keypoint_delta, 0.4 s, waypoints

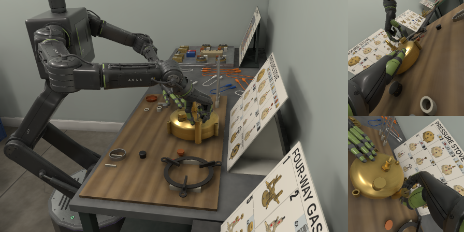R 54 493 902, -1 100 0, 86 1 51, 23, tips 15 28 124, 24 66 125, 6 67 125, -10 40 59, -21 40 53. L -28 572 1128, 18 92 -35, -42 39 82, 30, tips 55 -104 74, 27 -144 97, 4 -154 101, -18 -144 97, -40 -123 85. Base. Camera 601, -3 46 89, 100 5 0

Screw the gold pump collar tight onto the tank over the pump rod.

R500501499510501525492500477t502521493i498489497m500490496r499502497l500501499 L502512497497499502486516525t500500500i500500501m500527521r501500500l500500500 B500500500
